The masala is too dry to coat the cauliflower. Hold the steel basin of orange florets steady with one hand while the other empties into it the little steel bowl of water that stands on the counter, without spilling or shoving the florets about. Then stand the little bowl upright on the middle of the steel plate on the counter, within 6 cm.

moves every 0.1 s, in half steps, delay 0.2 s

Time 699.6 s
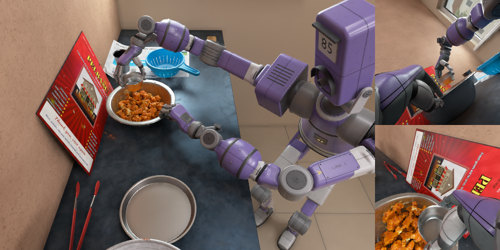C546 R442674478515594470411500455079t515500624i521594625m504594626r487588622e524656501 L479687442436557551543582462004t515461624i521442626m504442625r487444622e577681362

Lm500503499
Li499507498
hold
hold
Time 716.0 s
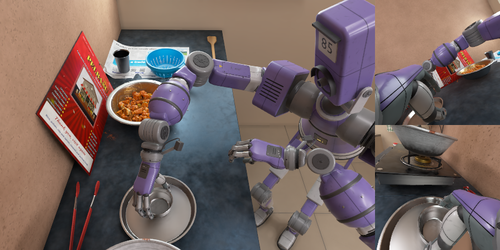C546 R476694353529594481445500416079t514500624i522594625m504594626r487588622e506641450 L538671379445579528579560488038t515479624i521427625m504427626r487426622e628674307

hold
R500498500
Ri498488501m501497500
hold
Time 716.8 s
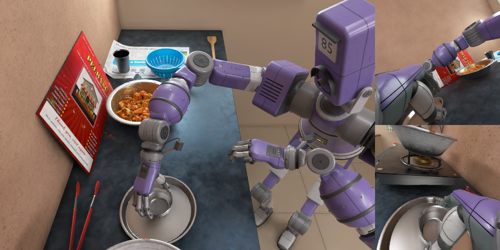C546 R476694353529594481445500416079t515500624i521594625m504594626r487588622e506640450 L538671379445579528579560488038t515479624i521427625m504427626r487426622e628674307

R500504500
R500510500
R500512500
R500510500
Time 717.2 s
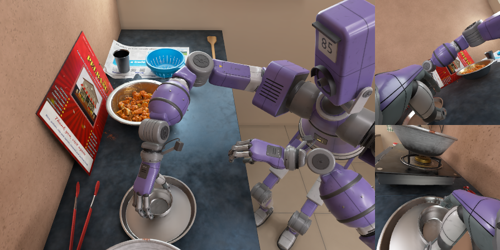C546 R476695353529594481445500416079t514500624i521594625m504594626r487588622e506641450 L538671379445579528579560488038t515479624i521427625m504427626r487426622e628674307

R500510500
R500512500
hold
R500500500
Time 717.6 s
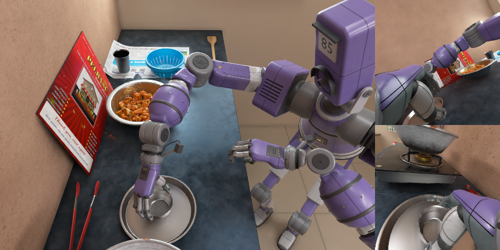C546 R476697353528594481445499416079t515500624i521594625m504594626r487588622e506642450 L538671379445579528579560488038t515479624i521427625m504427626r487426622e628674307

hold
R500500500
hold
hold
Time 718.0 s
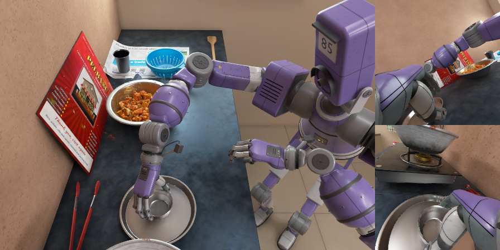C546 R476697353528594481445500416079t515500624i521594625m504594626r487588622e506641449 L538671379445579528579560488038t515479624i521427625m504427626r487426622e628674307

hold
Rt499516501i500488501m500497500
Rt500509501i500493501m500498500
Rt500502500i500499500m500499500r500499500
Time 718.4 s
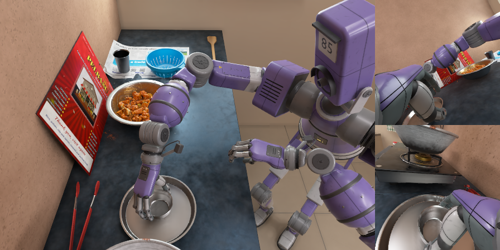C546 R476697353528594481445500416079t515500624i521594625m504594626r487588622e506641450 L538671379445579528579560488038t515479624i521427625m504427626r487426622e628674307

Rt501499500i500501500m500501500r500501500
Rt501499500i499502500m500502500r500502500
Rt500499500i499502500m500503500r500503500
Rt500498500i500502500m500503500r500504500
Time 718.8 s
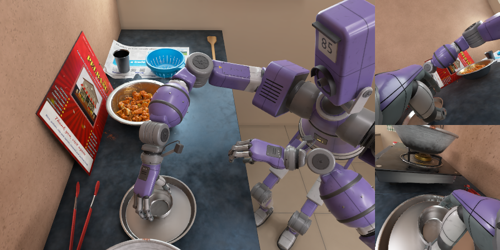C546 R476697353529594481445500416083t515498624i521596625m504595626r487588622e506641450 L538671379445579528579560488038t515479624i521427625m504427626r487426622e628674307

Rt500493500i500506500m500507500r500511500
Rt501489498i500506500m500509500r500516500
Rt501492499i500504500
Rt500497499i500503499
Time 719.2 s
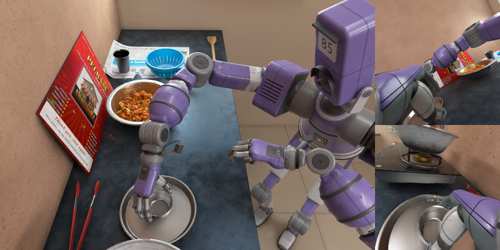C546 R476697353529594481445500416096t515491624i521603625m504602626r487600622e506641450 L538671379445579528579560488038t515479624i521427625m504427626r487426622e628674307

hold
hold
hold
hold
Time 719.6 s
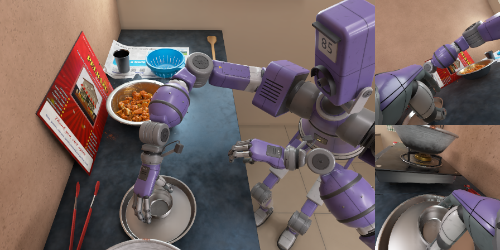C546 R476697353529594481445500416096t515488623i521605624m504606626r487606622e506641449 L538671379445579528579560488038t515479624i521427625m504427626r487426622e628674307

hold
hold
R500498500
R498490501
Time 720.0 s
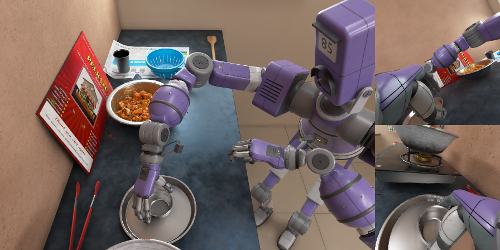C546 R476697353529594481445500416096t515488623i521606624m504606626r487606622e506641449 L538671379445579528579560488038t515479624i521427625m504427626r487426622e628674307

R495478503
R491462508
R487448510
R486440508
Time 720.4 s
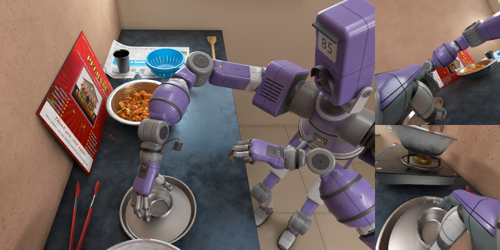C546 R475692354529594481445500416096t515488623i521606624m504606626r487606622e506640450 L538671379445579528579560488038t515479624i521427625m504427626r487426622e628674307

R486434508
R486426508
R485418509
R487420510
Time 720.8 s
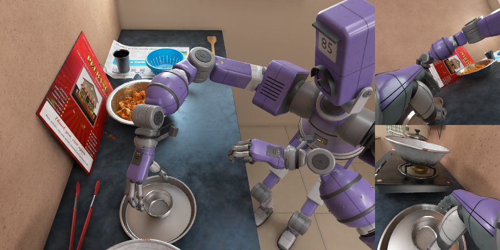C546 R471677356529594481445500416096t515488623i521606624m504606626r487606622e508635450 L538671379445579528579560488038t515479624i521427625m504427626r487426622e628674307

R487426510
R491450505
R494472501
R497488502
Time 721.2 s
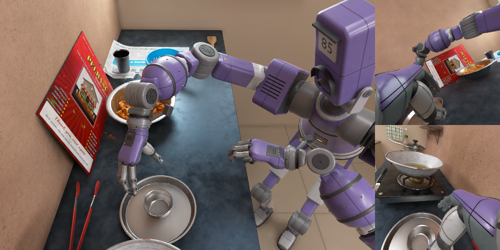C546 R469662358529594481445500416096t515488623i521606624m504606626r487606622e509630448 L538671379445579528579560488038t515479624i521427625m504427626r487426622e628674307

hold
hold
hold
hold
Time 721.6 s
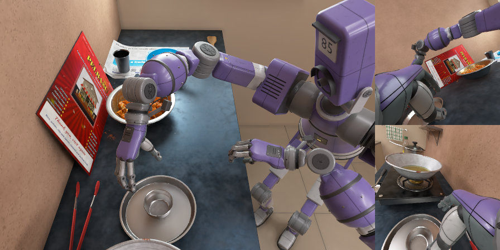C546 R469661358529594481445500416096t515488623i521606624m504606626r487606622e510630447 L538671379445579528579560488038t515479624i521427625m504427626r487426622e628674307

hold
hold
hold
hold
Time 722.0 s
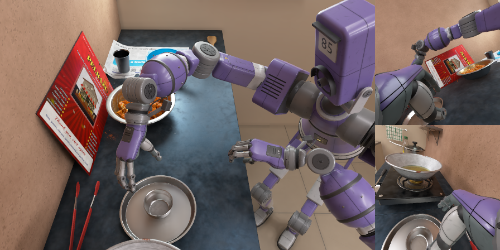C546 R469661358529594481445500416096t515488623i521606624m504606626r487606622e510630447 L538671379445579528579560488038t515479624i521427625m504427626r487426622e628674307

hold
hold
hold
hold
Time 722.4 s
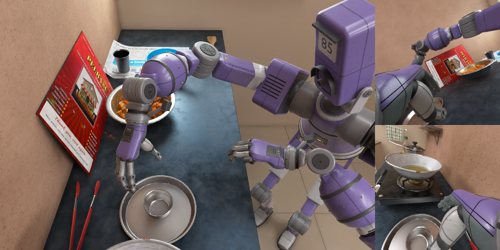C546 R469661358529594481445500416096t515488623i521606624m504606626r487606622e510630447 L538671379445579528579560488038t515479624i521427625m504427626r487426622e628674307

hold
hold
hold
hold
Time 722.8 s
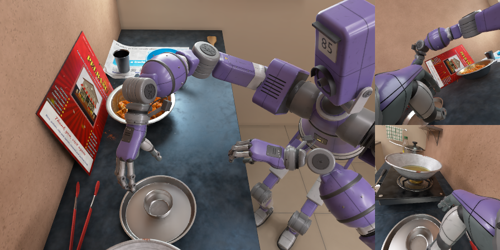C546 R469661358529594481445500416096t515488623i521606624m504606626r487606622e510630447 L538671379445579528579560488038t515479624i521427625m504427626r487426622e628674307

hold
hold
hold
hold
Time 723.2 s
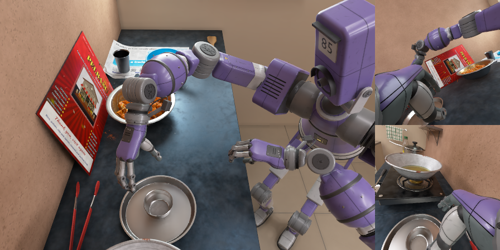C546 R469661358529594481445500416096t515488623i521606624m504606626r487606622e510630447 L538671379445579528579560488038t515479624i521427625m504427626r487426622e628674307

hold
hold
hold
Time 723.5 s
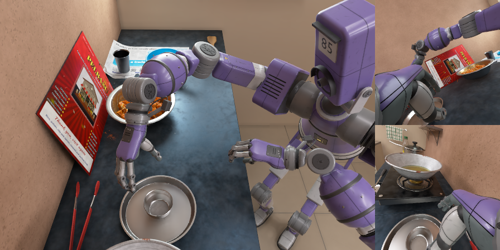C546 R469661358529594481445500416096t515488623i521606624m504606626r487606622e510630447 L538671379445579528579560488038t515479624i521427625m504427626r487426622e628674307

hold
hold
hold
hold
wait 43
done
